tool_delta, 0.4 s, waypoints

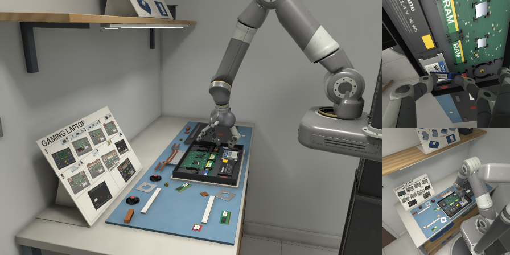R 160 508 1297, 13 97 20, -84 0 55, 38, tips 0 -32 176, 30 117 163, 0 30 178, -30 119 162. Base. Camera 593, 1 32 95, 100 -2 0

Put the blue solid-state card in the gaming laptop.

R609489474518500574485t500506499i500500500m500492498r500500500 B500500500
